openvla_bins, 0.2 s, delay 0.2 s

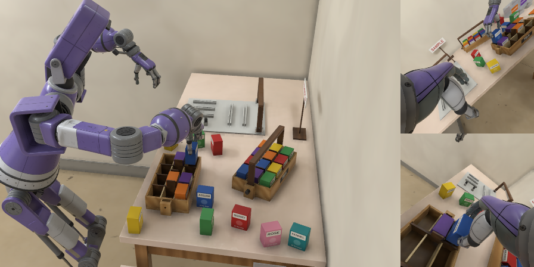R -33 51 1688, 0 85 53, 16 -52 84, 52, tips 15 12 125, 24 79 125, 7 79 126, -10 43 55. L -243 -226 1956, 0 85 53, -94 -19 30, 74, tips 15 -2 124, 23 -91 125, 6 -91 125, -10 -40 66. Base. Camera 1064, 0 -85 -53

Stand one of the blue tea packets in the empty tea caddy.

128 131 130 128 128 128 98 128 128 128 128 128 128 128 128 128 128 128 128 128 128 128 128 128 128 197 128 128 128 128 128 128 128 128 128 128 128 128 128 128 128
